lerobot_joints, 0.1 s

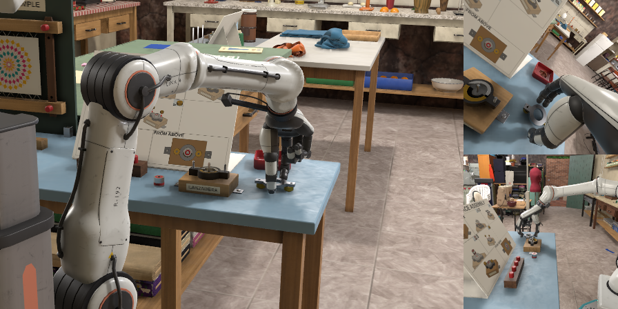R joints 10 4 96 7 56 -54, 649 -25 826, -1 -1 -100, 95 31 -1, 69, tips 21 22 176, 34 111 178, 9 112 178, -14 57 94, -30 56 85. Torso joints 187. Base. Camera -699 -724 1334, 82 50 -29, 53 -85 3
{"j1.pos": 10.2, "j2.pos": 4.5, "j3.pos": 96.3, "j4.pos": 6.9, "j5.pos": 56.3, "j6.pos": -53.6, "grip.pos": 50, "thumb_x.pos": 21.2, "thumb_y.pos": 21.7, "thumb_z.pos": 176.4, "index_x.pos": 33.6, "index_y.pos": 111.3, "index_z.pos": 177.9, "middle_x.pos": 8.7, "middle_y.pos": 111.8, "middle_z.pos": 178.1, "ring_x.pos": -14.0, "ring_y.pos": 57.2, "ring_z.pos": 93.9, "little_x.pos": -30.3, "little_y.pos": 55.7, "little_z.pos": 84.6, "t1.pos": 187.3, "forward.pos": 0.0, "left.pos": 0.0, "turn_left.pos": 0.0}

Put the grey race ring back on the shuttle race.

{"j1.pos": 10.2, "j2.pos": 4.4, "j3.pos": 96.3, "j4.pos": 6.9, "j5.pos": 56.1, "j6.pos": -53.6, "grip.pos": 50, "thumb_x.pos": 21.3, "thumb_y.pos": 24.1, "thumb_z.pos": 176.4, "index_x.pos": 33.6, "index_y.pos": 108.9, "index_z.pos": 177.9, "middle_x.pos": 8.7, "middle_y.pos": 109.4, "middle_z.pos": 178.1, "ring_x.pos": -14.1, "ring_y.pos": 57.2, "ring_z.pos": 93.4, "little_x.pos": -29.9, "little_y.pos": 55.7, "little_z.pos": 84.6, "t1.pos": 187.3, "forward.pos": -0.1, "left.pos": 0.0, "turn_left.pos": 0.0}
